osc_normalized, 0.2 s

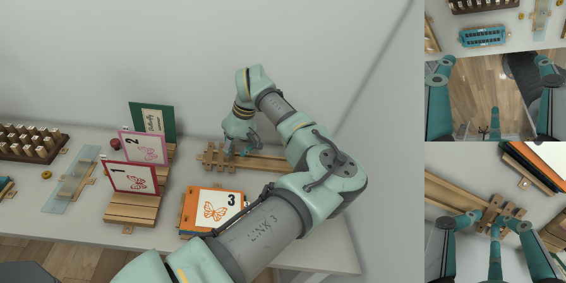R 443 -555 67, 3 9 -100, 40 91 9, 20, tips 0 -36 147, 8 5 146, -8 5 147. L 484 165 328, 0 0 -100, 0 -100 0, 142, tips 0 82 147, 71 -41 147, -71 -41 147. Base. Camera 13 -316 595, 65 -26 -71, -32 -94 5

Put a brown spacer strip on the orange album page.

[0.041, -0.002, -0.051, -0.046, 0.012, 0.001, 0.72, 0.000, 0.000, 0.000, 0.000, 0.000, 0.000, 0.000, 0.000, 0.000, 0.000, 0.000, 0.000, 0.000, 0.000, 0.000, -1.00, 0.000, 0.000, 0.000, 0.000, 0.000, 0.000, 0.000, 0.000, 0.000, 0.000, 0.000, 0.000]
